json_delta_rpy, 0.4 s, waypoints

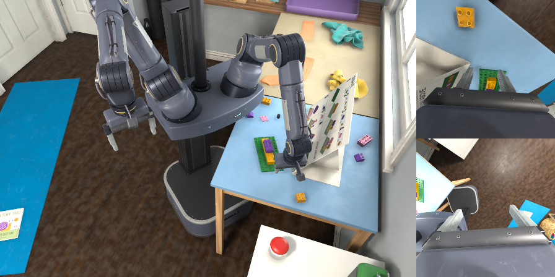R 300 -402 1182, 0 0 -100, 0 -100 0, 110. L 456 103 839, -22 11 -97, -42 -91 0, 56. Base. Camera 956 -507 1886, -58 31 -75, 50 86 -3

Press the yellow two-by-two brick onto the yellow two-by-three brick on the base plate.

{"right": {"position": {"x": 0.2, "y": 0.3, "z": -0.1}}, "left": {"position": {"x": 108.0, "y": 4.2, "z": -25.1}, "rotation": {"roll": -2.0, "pitch": -3.6, "yaw": 1.0}}, "base": {"forward": 0.3, "left": 0.1, "turn_left": 0.0}}
